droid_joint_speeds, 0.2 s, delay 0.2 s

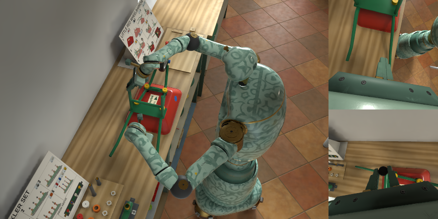R joints 113 2 -85 69 -134 94 24, 621 65 1131, 54 16 -83, 28 -96 0, 24. L joints 91 66 -68 103 -105 109 -86, 470 288 1044, 0 -42 -91, -100 1 -1, 0. Torso joints 292. Base. Camera 140 1039 2391, 17 -57 -80, -96 -29 0

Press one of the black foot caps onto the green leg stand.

[-0.07, 0.02, -0.03, 0.07, -0.05, -0.05, 0.08, 1.00, 0.00, 0.00, 0.00, 0.00, 0.00, 0.00, 0.00, 1.00, 0.000, 0.000, 0.000, 0.00]
